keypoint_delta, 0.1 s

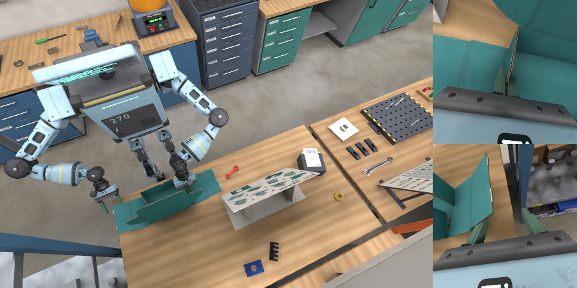R -587 1119 253, 32 65 -69, -92 3 -40, 71. L -187 1128 333, 20 86 -47, -92 0 -40, 2. Base. Camera 1151, -3 87 49, 100 4 0

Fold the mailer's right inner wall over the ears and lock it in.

R502498500496501498496498499 L496508500510499503501497499 B500500500
